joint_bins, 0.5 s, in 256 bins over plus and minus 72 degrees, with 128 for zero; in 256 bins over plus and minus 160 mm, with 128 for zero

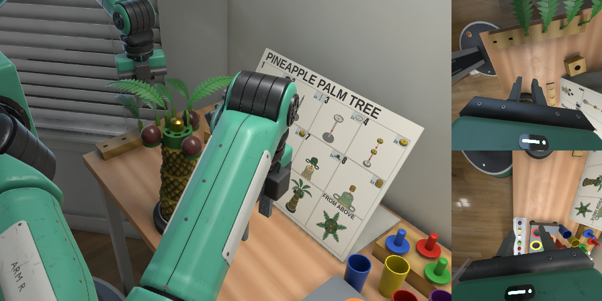R joints 114 102 -88 125 -79 113 -75, 327 -522 242, 0 0 -100, 98 17 0, 51. L joints 118 16 -110 113 113 -67 -26, 442 -23 176, -2 -5 -100, 91 -41 0, 21. Torso joints 566. Camera -1 -835 727, 52 60 -61, 76 -65 0

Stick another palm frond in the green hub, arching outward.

128 128 128 128 128 128 128 119 125 143 112 137 114 140 153 49 128
